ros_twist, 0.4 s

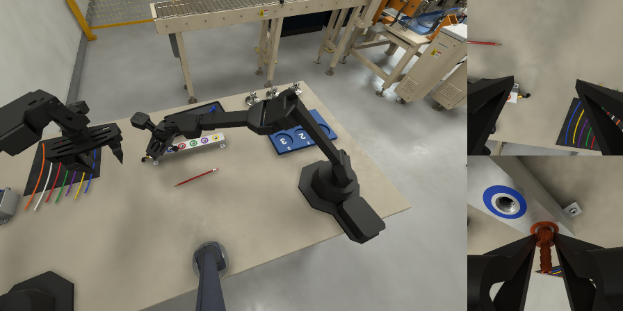R 436 58 49, 36 42 -83, -75 67 1, 19. L 298 168 211, -1 0 -100, -6 100 0, 66. Camera -94 -29 657, 52 -23 -82, -40 -92 0

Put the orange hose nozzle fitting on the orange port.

right_twist: {linear: {x: 0.000, y: 0.000, z: 0.000}, angular: {x: 0.00, y: -0.01, z: 0.00}}
right_gripper: {position: 0.038}
left_twist: {linear: {x: 0.000, y: 0.000, z: 0.000}, angular: {x: 0.00, y: 0.00, z: 0.00}}
left_gripper: {position: 0.055}
